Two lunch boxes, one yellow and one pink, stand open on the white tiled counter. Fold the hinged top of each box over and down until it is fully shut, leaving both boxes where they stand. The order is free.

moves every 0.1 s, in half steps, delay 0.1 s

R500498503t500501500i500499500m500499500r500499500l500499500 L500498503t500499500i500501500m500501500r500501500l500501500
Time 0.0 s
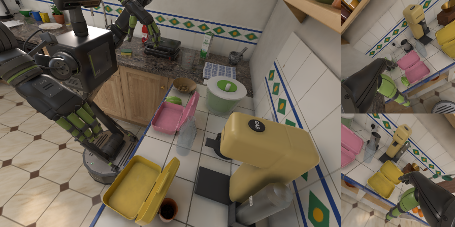C544 R449578317500600500595499470096t515488623i521606624m504606625r487607622l472604602e354552338 L477561416500600500405500530096t515512623i521394624m504394625r487393622l472396602e470529498

R513502498t500512501i500488501m500488500r500488500l500491505 L514506497499500499500t500489501i500512501m500512500r500512500l500509505
R532508492500500497500t500511501i500487501l500492504 L534518488498500496500i500513501r500512500l500508504
R555516486497500494500t500514501i500487501m500488500r500489500 L560530477498500496500t500485501i500513500m500512500r500512500
R574522480497498492500t500502500i500499500m500499500r500494500l501494502 L580540468497500494500t500491500i500501500m500506500r500507500l501508503
R583528477498498493500t500513501i500494501m500497500r500494500l500496502 L588548465497500492500t500488501i500506501r500507500l500505502
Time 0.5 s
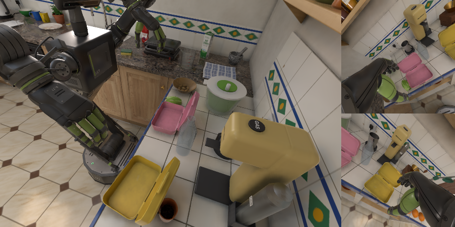C544 R457581315503600499595497470075t515502624i521591626m504593625r488594622l473594608e359551336 L486565412502600499405502530075t515498624i521409625m504407625r488407622l472406608e473531496

R581530475498500493500t500504500i500497500m500495500l500497501e560490486 L588550465497500492500t500496500i500505500m500505500l500504501e525530474
R580528477497500492500t500504500i500497500m500495500r500497500e562488490 L584550467497500492500i500504500m500505500r500504500e523530473
R579526478496500490500i500499499m500495500r500498500e563494488 L581550467497500492500i500502500e525534471
R577528480497500489500t500512500i500496500e565500490 L580554468496500490500t500487499i500505500m500503500e525538468
R577532477497498489500t501526497i500488500m500494499e568504490 L581556467496500490500t500499500i500501500m500501500e523542467
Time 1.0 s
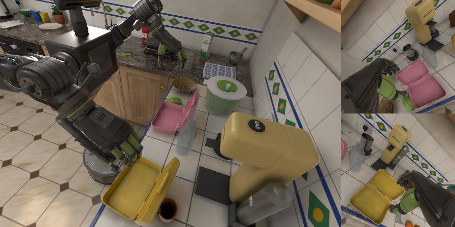C544 R480589308509600497595490471065t515507625i521587626m504588625r488588622l473589609e376549332 L510579401509600497405509530063t515492625i521414626m504413625r488413622l473412609e481540489

R577534477497498492500t500497500i500501500m500499500 L580558468497500492500t500503500e523544464
R577534477497500492500i500504500m500501500 L577560468497500492500t500507500e522546463
R576536478496500490500 L576564470496500490500e519548463
R574538480496498490500 L573568470496500490500e516552460
R562534484497498492500 L560560477497500492500
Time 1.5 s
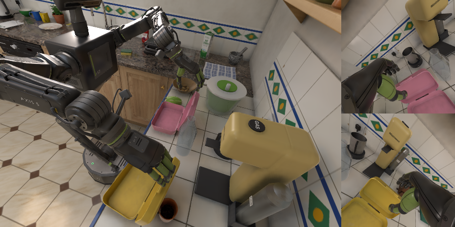C544 R501600301516599495595483473064t515507625i521587626m504587625r488588622l473589609e396550330 L532597392516599495406517530062t515492624i521414626m504414625r488414622l473412609e487552480

R544526489498500493500 L543544483497500494500
R524514495 L522524491
L506508500
hold
R497494503499500499500
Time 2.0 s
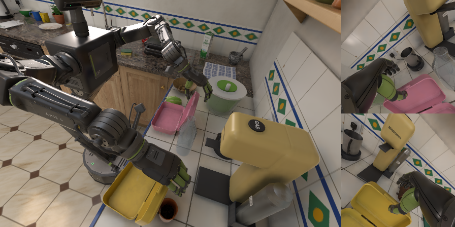C544 R510606298519598495594480473065t515506625i521587626m504587625r488588622l473589609e406555329 L540606388519598494407520530062t515492624i521414626m504414625r488414622l473412609e489560475

hold
hold
hold
R497496506 L499496504
L497496506
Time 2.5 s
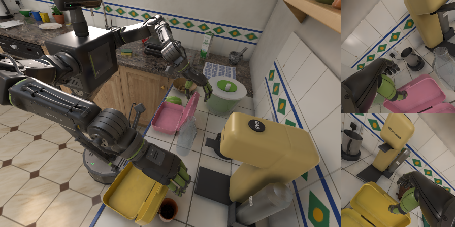C544 R510605298520598494594479473065t515506625i521587626m504587625r488588622l473589609e406555329 L540606388519598494407520530062t515492624i521414626m504414625r488414622l473412609e489560475

R497494506
hold
hold
R500528503t500503499i500497499m500495500r500495500l500495500 L496530502t500495500i500504500m500505500r500505500l500505500
R500558503 L492562500
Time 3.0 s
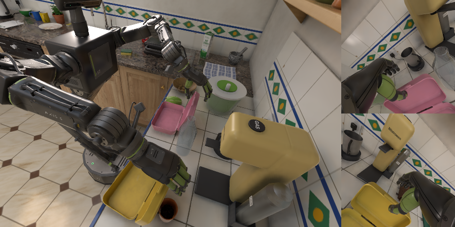C544 R510605298520598494594479474065t515506625i521587626m504587625r488587622l473589609e406555330 L540606388519598494407520530062t515492624i521414626m504414625r488414622l473412609e489560475

R494574503t500504500i500496500m500495500r500495500l500495500 L489578503t500495500i500504500m500505500r500505500l500504500e510528496
R486564509t500501500i500499500m500500501r500496500 L483568506500500497500i500501500m500501500
R469526518500498497500t500509500i500495500m500498500 L466530512498502496500t500490499i500505499m500503499
R454486525498494493500t500504500i500497500l500499500 L450490518498506496500t500497500i500502500m500502500
R439470533497492489500t500510499i500495500m500496499 L434472523496508490500t500501500m500501500
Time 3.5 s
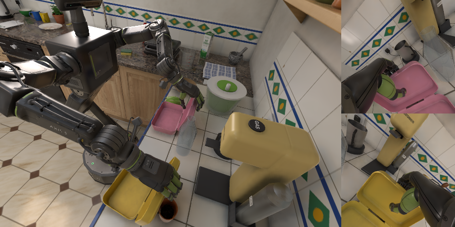C544 R507619300521598494594478475053t515514624i521581625m504582626r488580622l473583609e404558327 L535621389521598493407522531047t515482624i521421625m504421625r488419622l473417609e491565476

R429478537497490486500t500499500i500499500m500499500e415494494 L424478525494510486500m500499500e494466527
R426492540495488482500 L420494523492512482500m500499500e493472521
R426510540495488479500i500501500 L421512522492512479500e498486514
R432532537498486476500 L430532522491512478500t500501500e503504503
R437546534498486473500 L440544520489514476500e505516491
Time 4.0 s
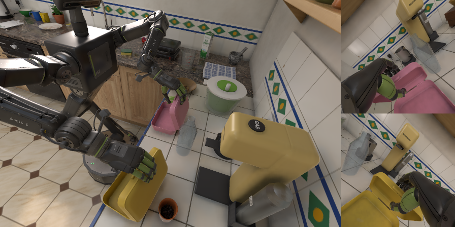C544 R488617309538592493591461485050t515514624i521579625m504580625r488580622l473582609e380556327 L515619395535592484416539538050t515485624i521420626m504420625r488419622l473417609e490557484

R446556531498486473500 L444552518489514476500e512536487
R451554528497488475500e456542494 L447554518488512478500e521564487
R460554531499488477500 L452552515488512480500e527586492
R462548522500490483500 L464548515491510483500e525590499
R472540521500492489500 L472542515494508489500e518582504
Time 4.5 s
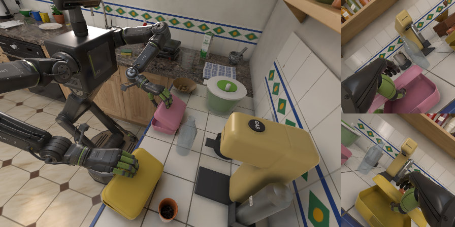C544 R476631315559580497580441496051t515514624i521580625m504580625r488580622l473582609e366566326 L502633398550581470431559542051t515486624i521420626m504420625r488419622l473417609e495569482

R475536515500494497500 L475536509e511568500
R473532513 L472532509500502500500e506560497
R471528513 L471530511e501548493
R476524513 L476526511e501538496
R486518509 L483518506e500530494
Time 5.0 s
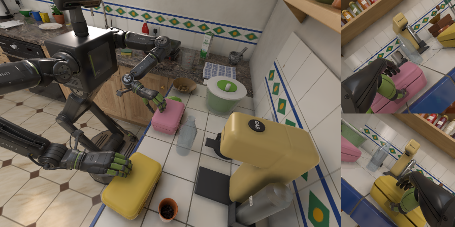C544 R469641319562579500579438499051t515514624i521580625m504580625r488580622l473582609e366568325 L495642401552579467434562543051t515486624i521420626m504420625r488419622l473417609e498587482

R493516507 L492516503e500530500
R497510503 L497512503e502524504
R499508501 L500510503e500518503
Rm500497500 Lm500503500e500508500
Lm500504500
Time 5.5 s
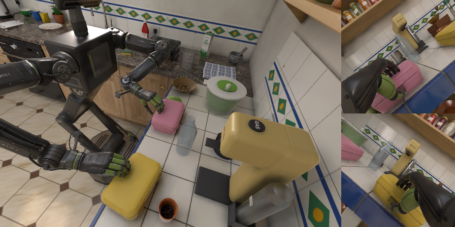C544 R468643320563578499578437499053t515514624i521581625m504583625r488580622l473582609e366569325 L493644401553578466434563542054t515486624i521418626m504417625r488419622l473417609e498594483

Rm500496500 Li500503499m500505500
R499504501t500493500i500505500m500502500r500507500l500506500 L500504503t500507500i500495499m500498500r500493500l500494500
R492488506t500481500i500520500m500516500r500519500l500516496 L493488504t500519500i500481499m500484500r500481500l499483496
R482466510t500476499i500527498m500527499r500523500l499520493 L482466508t500524499i500474498m500479500r500476500l499480493
R469434518500500503500t500481498i500518498m500522499 L468436514500500503500t500519498i500483499m500478499l500488495
R458414524499500504500m500510499r500509499 L455416518502500504500i500495500m500490500r500491499l500493496
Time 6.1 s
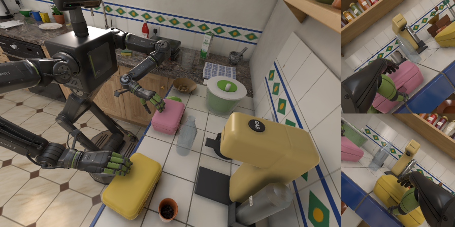C544 R466641320562579500579438499087t515497625i521600626m504598626r488597622l472597606e365565327 L492642401552579467434562543086t515503625i521400625m504403626r488402622l472402606e498593483

R454404525499500507500m500501500r500504500 L451406520503500506500i500500501m500497500e494442489
R460408522500500508500t500499500m500498501 L455408515504500507500l500498499e491440486
R469424518502500507500r500501500l500501500 L465424511506500506500e493456490
R479446513500500506500m500499500e490452551 L476448508504500504500i500499500e493472496
R490470507e489480526 L487472505
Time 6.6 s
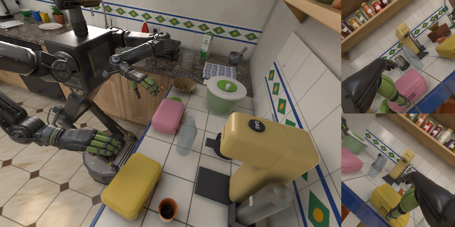C544 R455618326557582499582443499096t515487623i521604625m504606626r487607622l471604602e362539344 L480620405548582469431557544096t515512623i521395624m504393625r487393621l472395602e497580482

Re496496507 L496488502
hold
hold
hold
hold
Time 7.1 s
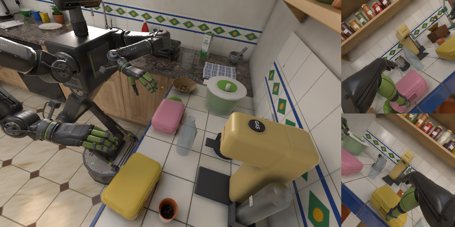C544 R454615326556583499583444499096t515488623i521604625m504606625r487607622l472603603e360536348 L479616406547583470430556545096t515512623i521394624m504393625r487393621l472395602e497578481

hold
R499498501
hold
hold
hold
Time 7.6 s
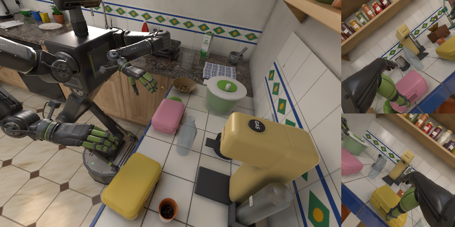C544 R454615326556583499583444499096t515488623i521604625m504606625r487607622l472603603e360536348 L479616406547583470430556545096t515512623i521394624m504393625r487393621l472395602e497578481

hold
hold
hold
hold
hold
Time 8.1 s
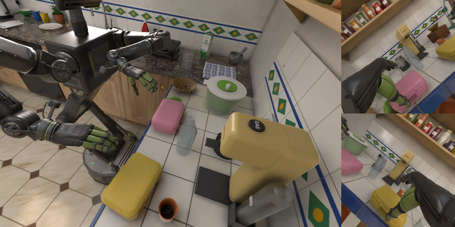C544 R454615326556583499583444499096t515488623i521604625m504606625r487607622l472603603e360536348 L479616406547583470430556545096t515512623i521394624m504393625r487393621l472395602e497578481

hold
hold
hold
hold
hold
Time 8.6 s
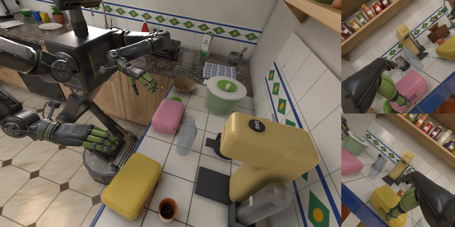C544 R454615326556583499583444499096t515488623i521604625m504606625r487607622l472603603e360536348 L479616406547583470430556545096t515512623i521394624m504393625r487393621l472395602e497578481

done
